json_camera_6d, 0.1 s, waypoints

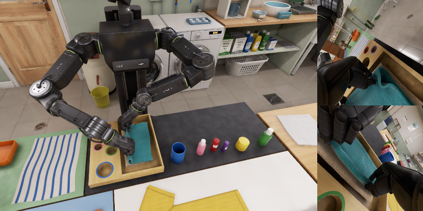R -129 211 754, 3 85 52, 97 -14 17, 0, tips 13 34 103, 14 47 104, 6 38 53, -9 36 47, -18 35 43. L -155 120 850, 4 85 52, 98 -14 17, 0, tips 12 -33 105, 14 -46 106, 5 -38 53, -8 -36 47, -18 -35 43. Base. Camera 715, 2 -73 -69
{"right": {"position": [-0.129, 0.211, 0.754], "rotation": [-0.223, -0.506, 0.833, 0.974, -0.143, 0.174], "gripper": 0.000, "thumb": [0.013, 0.034, 0.103], "index": [0.014, 0.047, 0.104], "middle": [0.006, 0.038, 0.053], "ring": [-0.009, 0.036, 0.047], "little": [-0.018, 0.035, 0.043]}, "left": {"position": [-0.155, 0.120, 0.850], "rotation": [-0.219, -0.503, 0.836, 0.975, -0.144, 0.169], "gripper": 0.000, "thumb": [0.012, -0.033, 0.105], "index": [0.014, -0.046, 0.106], "middle": [0.005, -0.038, 0.053], "ring": [-0.008, -0.036, 0.047], "little": [-0.018, -0.035, 0.043]}, "base": [0.000, 0.000, 0.000]}

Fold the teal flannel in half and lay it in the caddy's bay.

{"right": {"position": [-0.132, 0.210, 0.752], "rotation": [-0.223, -0.506, 0.833, 0.974, -0.142, 0.175], "gripper": 0.000, "thumb": [0.014, 0.036, 0.101], "index": [0.015, 0.043, 0.102], "middle": [0.006, 0.037, 0.057], "ring": [-0.008, 0.034, 0.050], "little": [-0.017, 0.034, 0.047]}, "left": {"position": [-0.158, 0.120, 0.849], "rotation": [-0.219, -0.503, 0.836, 0.975, -0.143, 0.169], "gripper": 0.001, "thumb": [0.014, -0.038, 0.102], "index": [0.016, -0.034, 0.100], "middle": [0.005, -0.037, 0.058], "ring": [-0.008, -0.035, 0.050], "little": [-0.017, -0.033, 0.045]}, "base": [0.000, 0.000, 0.000]}
